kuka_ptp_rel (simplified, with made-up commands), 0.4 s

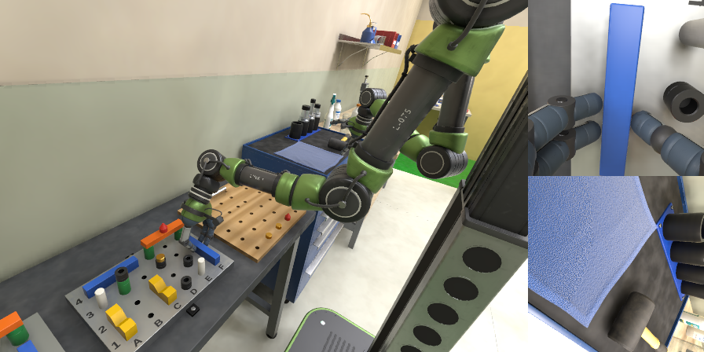R joints 31 -20 136 0 -108 -1, 382 -395 1094, 65 -37 -67, 58 -34 74, 126, tips 0 -75 146, 12 74 147, -12 74 147. L joints 8 7 81 -39 -85 -97, 498 346 906, -3 -1 -100, 1 100 -1, 21, tips 0 20 145, 12 -18 147, -12 -18 147. Torso joints 802. Base. Camera 80 728 1439, 45 -76 -47, -82 -56 11

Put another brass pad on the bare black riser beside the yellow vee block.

R: PTP_REL {A1 0.07, A2 -0.03, A3 0.03, A4 0.02, A5 0.00, A6 -0.06}
L: PTP_REL {A1 -5.54, A2 -5.98, A3 10.35, A4 0.58, A5 0.27, A6 -6.57}
L: GRIP(27.9)
L: SET_thumb({thumb_x 0.0, thumb_y 1.3, thumb_z 0.0})
L: SET_index({index_x 0.0, index_y -1.3, index_z 0.0})
L: SET_middle({middle_x 0.0, middle_y -1.7, middle_z 0.0})
